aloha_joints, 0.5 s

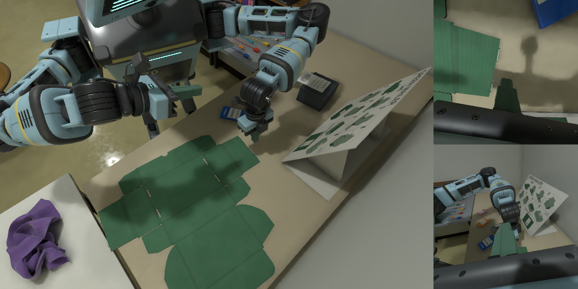R joints 131 32 -74 97 -40 48 -51, 486 48 342, -16 94 -31, 97 21 15, 0. L joints 140 49 -110 117 89 -80 78, 483 238 45, 7 6 -100, -20 98 5, 0. Torso joints 279. Base. Camera 885 -44 714, -53 18 -83, 36 93 -3
[2.436, 0.864, -1.918, 2.050, 1.558, -1.393, 1.362, 0.00, 2.288, 0.557, -1.285, 1.699, -0.690, 0.844, -0.894, 0.00, 0.279, 0.000, 0.000, 0.000]

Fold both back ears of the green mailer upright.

[2.433, 0.869, -1.920, 2.053, 1.552, -1.388, 1.358, 0.00, 2.288, 0.631, -1.344, 1.681, -0.547, 0.345, -0.387, 0.00, 0.280, 0.000, 0.000, 0.000]
